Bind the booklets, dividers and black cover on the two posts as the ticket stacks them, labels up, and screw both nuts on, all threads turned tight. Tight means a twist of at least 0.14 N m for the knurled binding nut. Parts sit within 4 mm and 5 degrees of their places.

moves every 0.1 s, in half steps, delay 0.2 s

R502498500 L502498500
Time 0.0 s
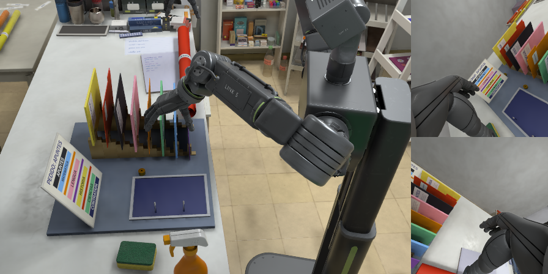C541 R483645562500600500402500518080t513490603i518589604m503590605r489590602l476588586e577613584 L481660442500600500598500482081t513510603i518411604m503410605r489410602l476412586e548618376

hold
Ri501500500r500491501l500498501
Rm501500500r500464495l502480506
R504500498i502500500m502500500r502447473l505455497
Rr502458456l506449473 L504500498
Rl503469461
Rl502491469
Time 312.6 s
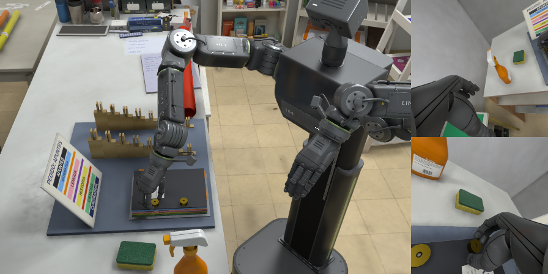C541 R467729442500600501438501421027t513519604i520559605m505559605r492534555l482533550e482658532 L556668407500600500575500566081t513510603i518411604m503410605r489410602l476412586e650626419

Ri500496500m500495500
Rt500504500i500495500m500495500
Rt500504500i500495500m500495500
Ri499500500m500495500
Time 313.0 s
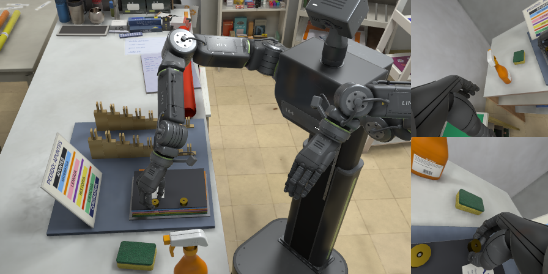C541 R467729442500600500438501421017t513524604i520554605m505553606r492534555l482533550e482658532 L556668407500600500575500566081t513510603i518411604m503410605r489410602l476412586e650626419

Rt500504499i499497499m500498499
Rt501515495i499492497m500493496r500500498l500500499
Rt502520493i499489497m499491495l501500498
Rr500500497
Rt502519493i498489497m499490496l501500498
R502498502498512502500m500491496r500500498l500500498
R502498502498526502500i498488496r500500498l500500498
R502498502500538500500
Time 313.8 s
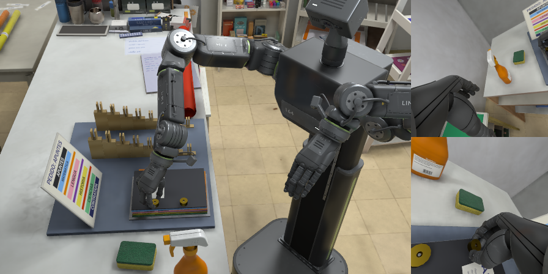C541 R467729442500600500438501421013t512526604i520553605m504551605r492534552l483533547e482658532 L556668407500600500575500566081t513510603i518411604m503410605r489410602l476412586e650626419

R502498502500542500500t503519493i498489496r500500498l500500498
R502498502500544500500
R500498504500544500500t506519493r500500498l500501498e513492467
R500498504500544500500t507522492i498489496m500489495r500501498
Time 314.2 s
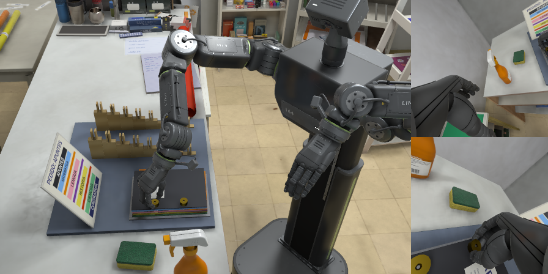C541 R467729442500600500424500435013t510526604i521552605m505551605r492534550l482533545e483658528 L556668407500600500575500566081t513510603i518411604m503410605r489410602l476412586e650626419

R500498504500542500500t509524490i497488496m500487494
R502498504500532502500t509527488i497486495m499486493l500501499
R502498502t510527488r500501499
Rt511526488i497486494
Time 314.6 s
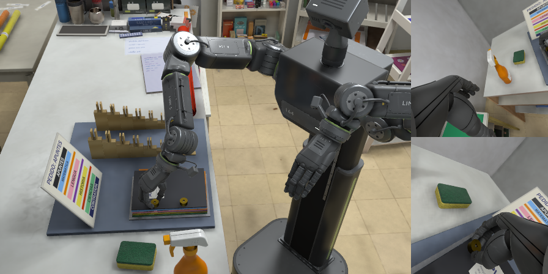C541 R467729442500600500411500454012t508527604i521552605m506551605r492535548l482534544e485657524 L556668407500600500575500566081t513510603i518411604m503410605r489410602l476412586e650626419

Rt512526488i496485494m501488494
hold
hold
hold
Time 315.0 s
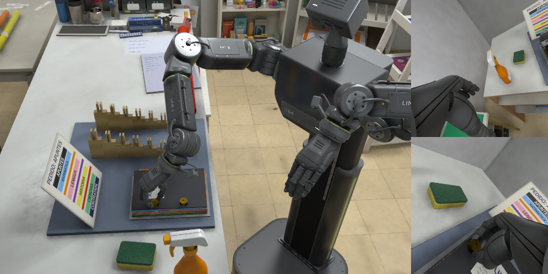C541 R467729442499600500409499459010t508528603i521552605m505549604r492535547l482535543e485657523 L556668407500600500575500566081t513510603i518411604m503410605r489410602l476412586e650626419

R504498498500510498500t511526488i496482493m499489495r499501499
R504498496500518498500
R504498494500526500500m498492496
R504498494500528500500
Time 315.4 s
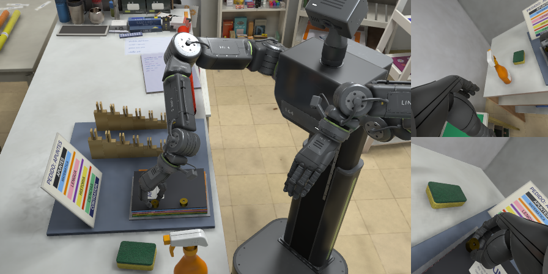C541 R466729443500600500408500461010t511528603i520553606m506547604r492536547l482535543e485657522 L556668408500600500575500566081t513510603i518411604m503410605r489410602l476412586e650626419

R504498494500522500500
Rt512526488m500495498
Ri496481492m501499500
hold
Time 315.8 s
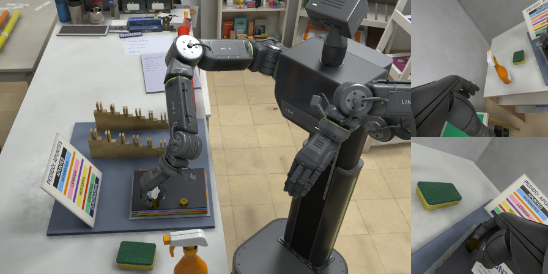C541 R467729442500600500403500474006t509529603i520553606m504543602r491536547l482535543e487658519 L556668408500600500575500566081t513510603i518411604m503410605r489410602l476412586e650626419

hold
hold
R502500498t507513496i501490497
Rt499500500i501500500
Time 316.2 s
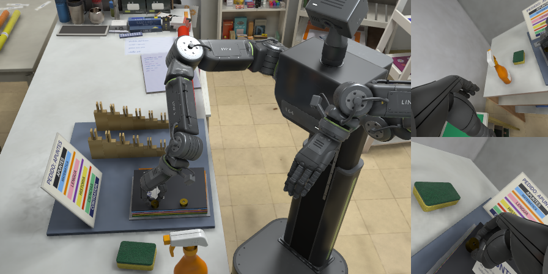C541 R467729442500600500403500475006t510529603i516553606m505543602r491536547l482535543e487658519 L556668408500600500575500566081t513510603i518411604m503410605r489410602l476412586e650626419

R502500500t500499500i500501500m500501500
Rt500499500i499502500m500502500
Rt501499500i499502500m500503501
Rt501498500i499503500m500504501
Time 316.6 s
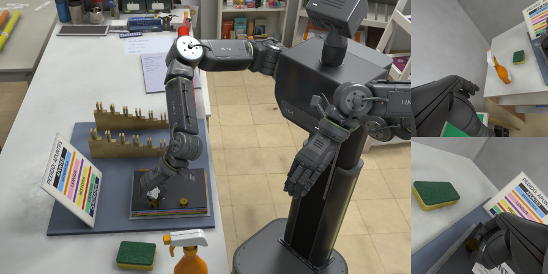C541 R466729443500600500403500475010t509526604i517555606m505543602r491536547l482535543e486658520 L556668408500600500575500566081t513510603i518411604m503410605r489410602l476412586e650626419

Rt503493500i501507500m500514502r500499503l500500502
R502498498t504492501i502508500m501518503l500499503
Rt503495501i502504500m501519503r500498506l500498505
Rt501499501i502499500m501506502r500500503
Ri502496499m500499500r500500503l500500502
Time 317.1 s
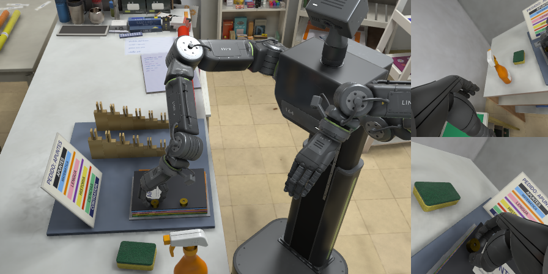C541 R467729442500600500403500475028t512520604i518562606m505558604r491535550l482534545e487658519 L556668407500600500575500566081t513510603i518411604m503410605r489410602l476412586e650626419

Ri501497500m500496500l501500501
R502498506r500500502l501500501
R500498506l501500501
Rl500500501
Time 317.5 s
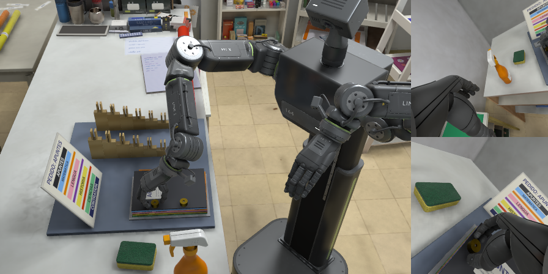C541 R467729442500600500403500475027t512519605i520559605m505560605r491535553l482533548e487657519 L556668407500600500575500566081t513510603i518411604m503410605r489410602l476412586e650626419

Rl500500501
Rr500499501
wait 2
R502498500500490500500
R502498498500474500500
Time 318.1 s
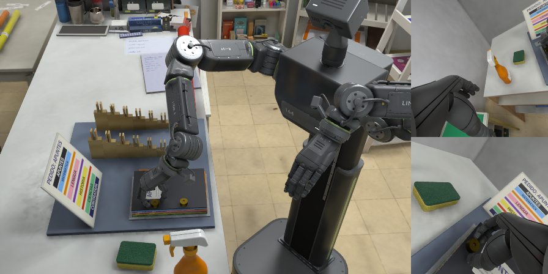C541 R467729442500600500403500475027t512519605i520559606m505559605r491534555l482533550e486657520 L556668407500600500575500566081t513510603i518411604m503410605r489410602l476412586e650626419

R502498498500446500500e487498533
R502498502500418500500
R502498504500390500500
R500498504498374500500e474518570
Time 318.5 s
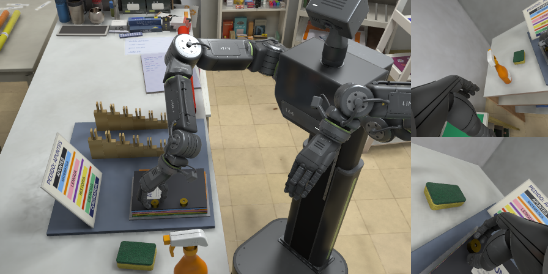C541 R467729442500600501412500453027t512519605i520559606m505559605r491534555l482533550e485657524 L556668407500600500575500566081t513510603i518411604m503410605r489410602l476412586e650626419

R500496504498372500500
R498496502496380500500
R498496500494406500500
R498496500494434500500
